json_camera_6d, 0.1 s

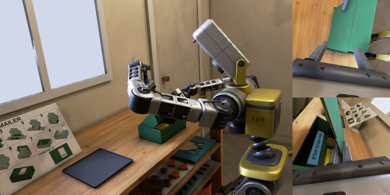R 133 50 1464, -76 47 -45, -60 -78 20, 8. L 17 -2 1291, 31 66 69, 75 28 -60, 75. Base. Camera 622, -10 -95 -29
{"right": {"position": [0.133, 0.050, 1.464], "rotation": [0.254, -0.416, -0.873, -0.600, -0.776, 0.195], "gripper": 0.008}, "left": {"position": [0.017, -0.002, 1.291], "rotation": [0.582, -0.703, 0.408, 0.752, 0.276, -0.598], "gripper": 0.075}, "base": [0.000, 0.000, 0.000]}

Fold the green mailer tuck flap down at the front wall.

{"right": {"position": [0.133, 0.050, 1.465], "rotation": [0.254, -0.416, -0.873, -0.599, -0.776, 0.195], "gripper": 0.006}, "left": {"position": [0.054, -0.015, 1.327], "rotation": [0.564, -0.650, 0.509, 0.767, 0.184, -0.615], "gripper": 0.075}, "base": [0.000, 0.000, 0.000]}
